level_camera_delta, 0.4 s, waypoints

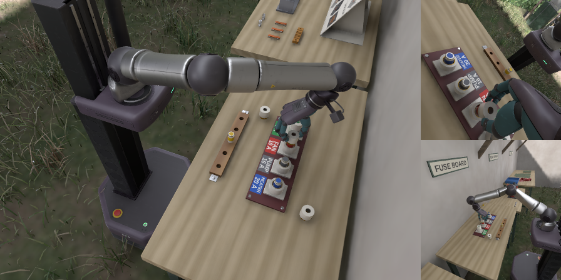R 261 758 603, 17 99 0, -99 17 -2, 29, tips 14 24 124, 24 68 125, 6 69 125, -10 43 56, -22 42 51. Base. Camera 848, 0 79 61, 100 0 0

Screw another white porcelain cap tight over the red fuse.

R500512499500500500485t502516496i499492498m500492497r500500500l501499501
